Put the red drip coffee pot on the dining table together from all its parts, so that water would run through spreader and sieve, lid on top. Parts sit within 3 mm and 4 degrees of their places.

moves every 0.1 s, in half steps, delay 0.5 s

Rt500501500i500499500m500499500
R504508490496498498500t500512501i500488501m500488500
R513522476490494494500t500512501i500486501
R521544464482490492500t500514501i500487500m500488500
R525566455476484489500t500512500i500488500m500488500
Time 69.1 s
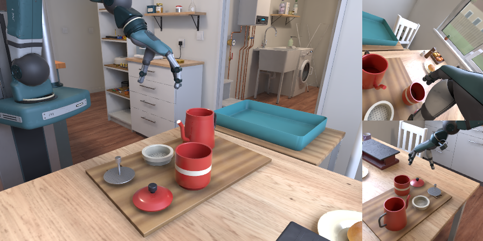C520 R485535423500600499592500461096t515488623i521606624m504606625e381452465

R527580451470482487500t500512500i500488500m500488500
R525584451468482489500t500512500i500488500m500488500
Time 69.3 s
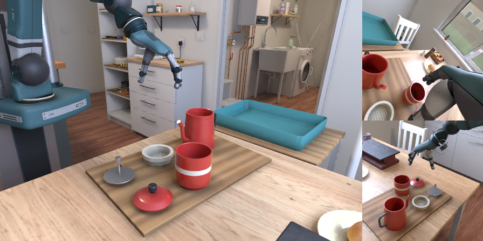C520 R485535423500600499592500461096t515489623i521604625m504605625e381452465

R525584451468484489500t500511500i500488500m500488500
R527580451468486489500t500510500i500489500m500488500
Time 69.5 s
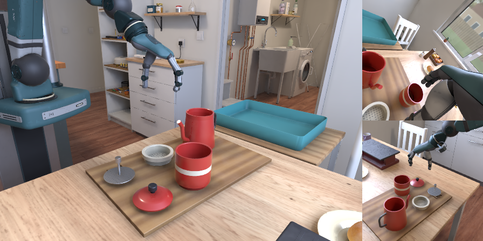C520 R487538420502600494593496464080t515499624i521593625m504595625e383452464

R525568455474490493500t500509500i500495500m500489500
R519550464486496496500t500503500i500496500m500495500
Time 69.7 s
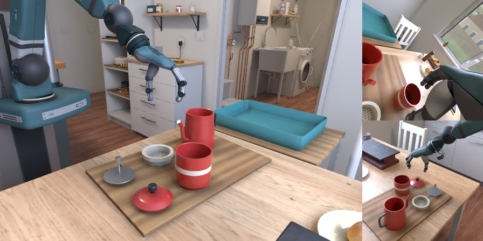C520 R490546415507599484595488470065t515507625i521586625m504588625e387453462

R510526478t500503500m500497500
R504510492498500498500
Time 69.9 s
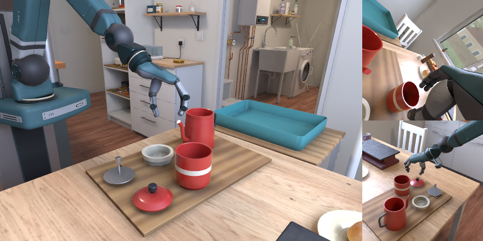C520 R493555409512596474596482478051t515514625i521578625m504581625e393455459

Rt500507499i500495499m500496499
Rt500503499i500498499m500499499
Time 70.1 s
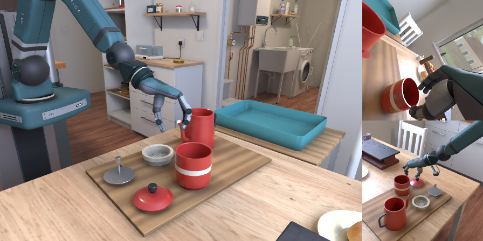C520 R496563404517592464596476485037t515520625i521571625m504573625e400459454

Rt500501500i500501500m500501500
R498508502
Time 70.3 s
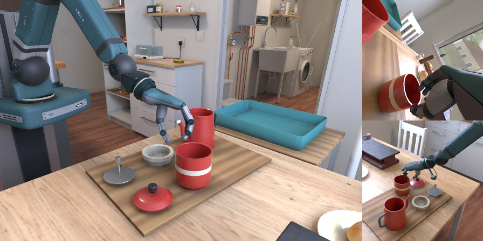C520 R498568400518590461596475487032t515522625i521569625m504569625e406463450

R494522506
R494534506
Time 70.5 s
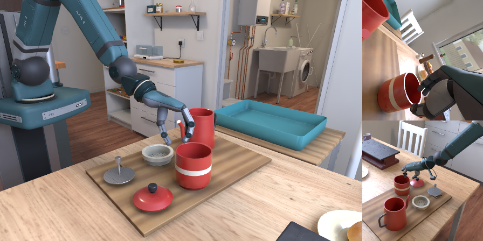C520 R498568400518590460596475487030t515523625i521568625m504568625e407463450

R498538502
R500538500
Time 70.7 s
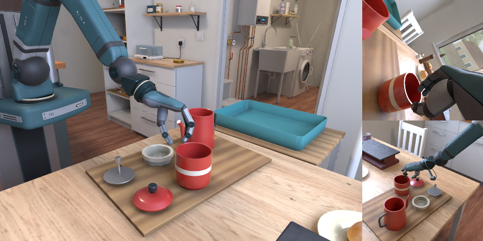C520 R498568400519590460596475487025t515527624i521567625m504567625e407463450

R500534500
R500522502
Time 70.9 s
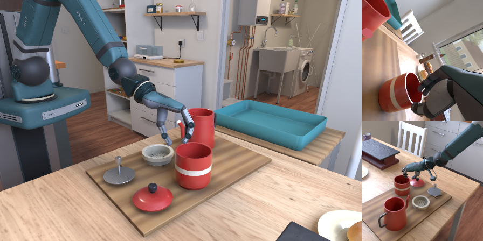C520 R498570400518590460596475487028t515526624i521568625m504569625e408464450

R500510502
hold
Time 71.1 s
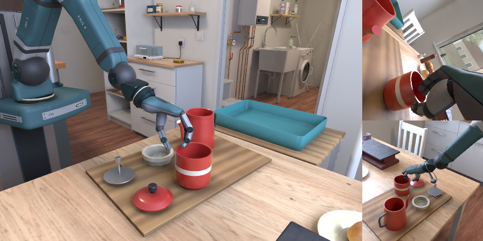C520 R497573400519590460596474487028t515526624i521568625m504569625e408464449

Rt500501500i500499500m500499500
Rt500505500i500496500m500495500
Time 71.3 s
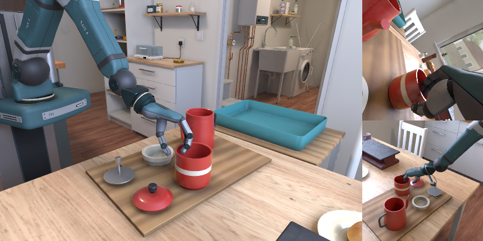C520 R497577400519590460596475487028t515526624i521568625m504569625e411466448

hold
Rt500505500i500495500m500495500
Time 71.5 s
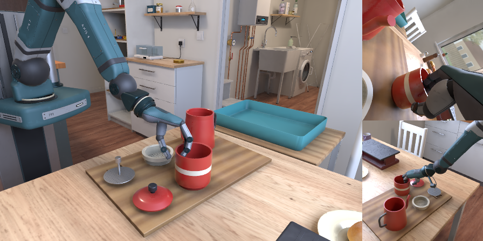C520 R497579401519590460596475487028t515526624i521568625m504569625e413467447

Rt500504500i500495500m500495500
Rt500504500i500495500m500495500
Rt500504500i500495500m500495500
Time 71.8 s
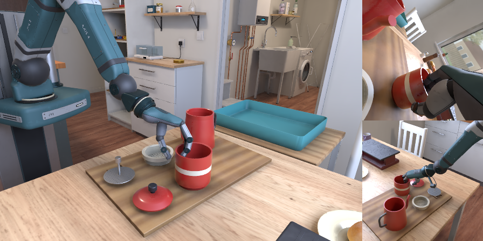C520 R497579401519590460596474487025t515527624i521567625m504567625e413468447

Rt500504500i500495500m500495500
Rt500504500i500495500m500495500
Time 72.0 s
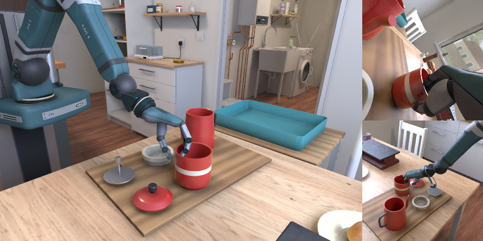C520 R497579401519590460596474487018t515530624i521564625m504564625e413468447

Rt500504500i500495500m500499500
Rt500505500i500495500
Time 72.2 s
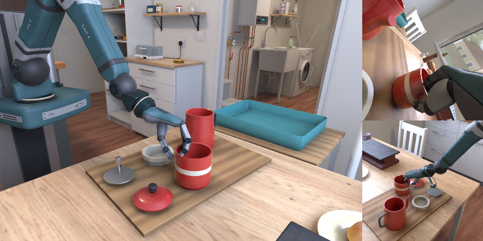C520 R497579401519590460596474487014t515532624i521562625m504561625e413468447

Rt500501499i500499499m500498499
Rt501508497i499494497m500495498
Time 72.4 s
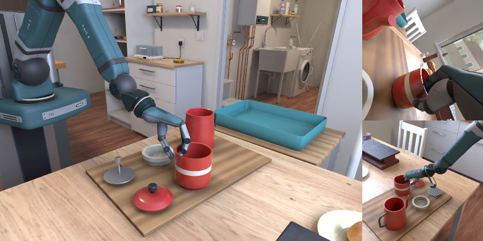C520 R497579401519590460596474487009t515534624i521559625m504558625e413468447

Rt501513495i499491496m500493498
Rm500495498
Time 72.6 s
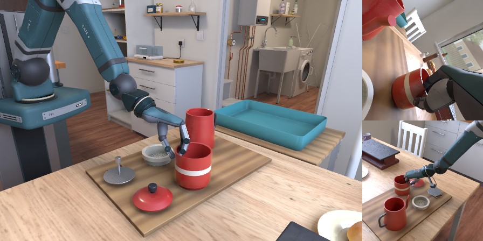C520 R497579401519590460596474487004t515537624i521556626m504556626e413468447

R500490500t501514495m500495498
R500478500
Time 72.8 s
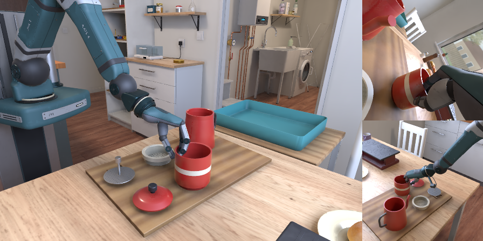C520 R497579401519590460596474487003t515538625i521555626m504557626e413468447

R500460502i500492497
R500442506500498500500t502515495m501494497
R502426518500496500500t502516494i499490496m501493496
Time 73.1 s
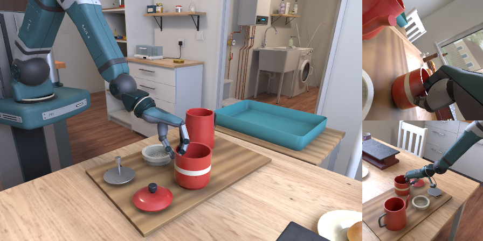C520 R497579401519590460596475487001t515538624i521554625m504555625e413468447

R505414530500494502500t503518493i499489495m501492496
R507412544500492502500
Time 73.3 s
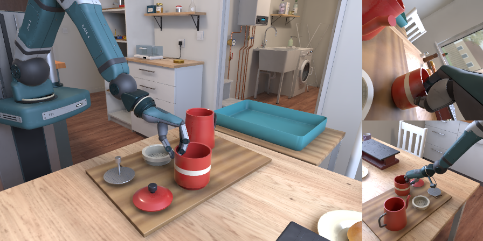C520 R497579401519590460596475487001t515538624i521553625m504555626e412467447

R509416556500488502500
R511424568500486502500
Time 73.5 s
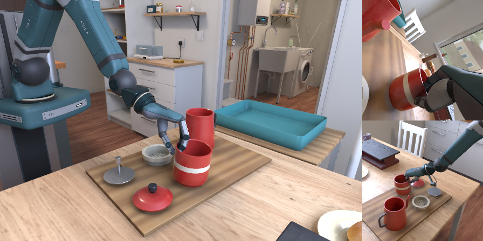C520 R497575401518590460596475487001t515538624i521553625m504556626e410465448

R512432576500484502500
R514444584500484502500
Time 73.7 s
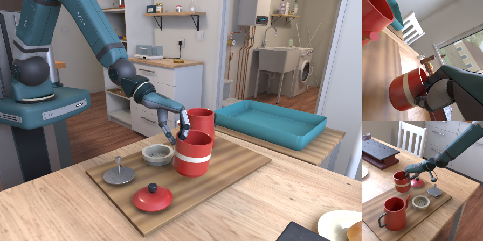C520 R498567402519590460596475489001t515539624i521553625m504556626e406462451

R516454590502482502500
R516466596500480502500
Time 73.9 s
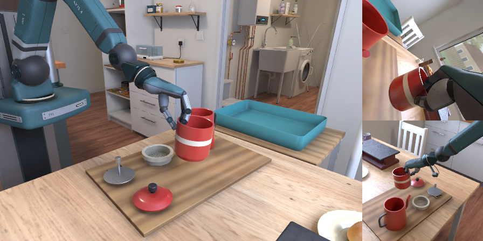C520 R498558407519590461597476492000t515539624i522553625m505556626e400458455

R516476600500480502500
R516492600500480502500
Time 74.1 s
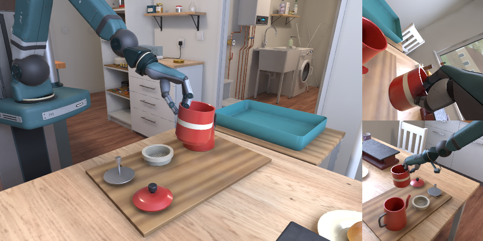C520 R500548416521590462597477498000t515539624i522553625m505556626e392455461

R516506596500480500500
R514516580502484500500
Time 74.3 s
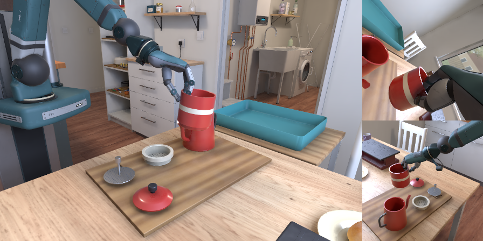C520 R501543422522590463597478503000t515539624i522553625m505556626e391454463

R509518556502490500500
R505514532502494500500
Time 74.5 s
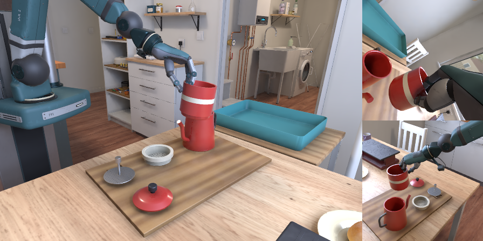C520 R503539435524591465597479512000t515539624i522553625m505556626e387453466

R502506516
hold
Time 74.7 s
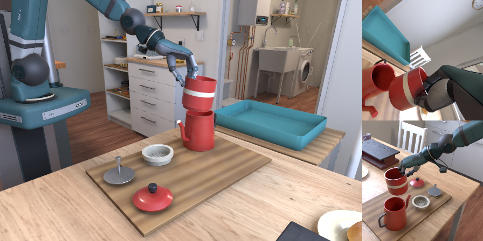C520 R504538442525591467596480517000t515539624i522553625m505556626e387453467

hold
R500500500
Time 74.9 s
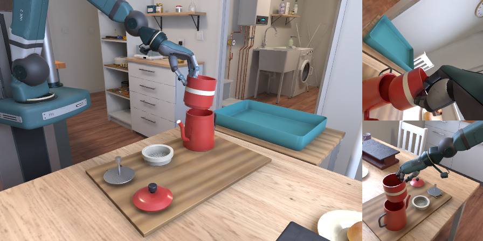C520 R505540451527591468595480523000t515539624i522553625m505556626e388453468

R504508498
R506516496
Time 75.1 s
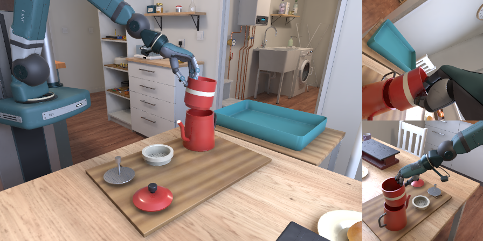C520 R506542454528591469595480525000t515539624i522553625m505556626e389453469

R508520496
R506518500
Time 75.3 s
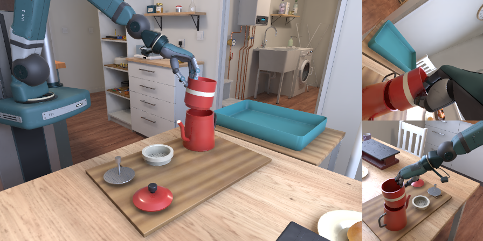C520 R506542455528591470595480526000t515539624i522553625m505556626e390454469

R504514502
R504512502t504518493i498490496m500491496
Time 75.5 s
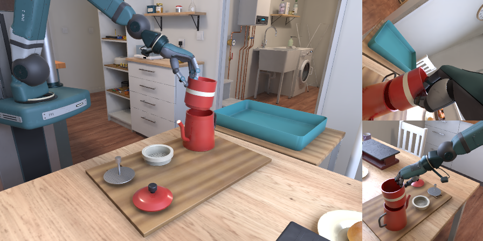C520 R506542455528591470595480526000t515539624i522553625m505556626e390454469

R500514500
R496514498
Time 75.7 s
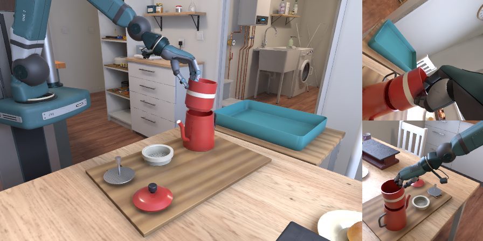C520 R507544455528591469595480525000t515539624i522553625m505556626e391454468

R490514498
R488514498
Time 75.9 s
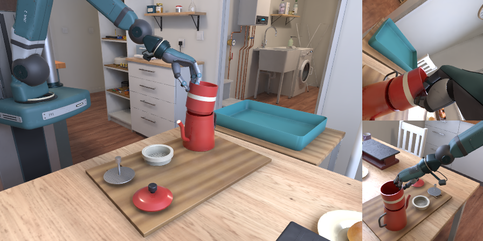C520 R508546455528591469595480525000t515539624i522553625m505556626e393455468

R492508498500500500500
hold
